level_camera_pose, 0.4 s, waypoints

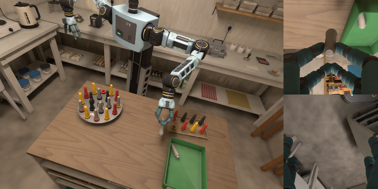R -458 562 1154, 0 100 0, 76 0 -65, 112, tips 19 -66 131, 19 66 131, -19 66 131, -19 -66 131. L 200 658 474, -5 80 -59, 98 -6 -17, 10, tips 19 12 129, 19 -14 130, -19 -4 128, -19 5 128. Base. Camera 829, 9 70 71, 99 -13 0
R386640539500600500576500435112t500500500i500500500m500500500r500500500 L550664369495580441598494483010t500500500i500500500m500500500r500500500 B500500500

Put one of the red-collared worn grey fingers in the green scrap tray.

L573674351502575434600500502000t499471482i501545462m500538465r500462465
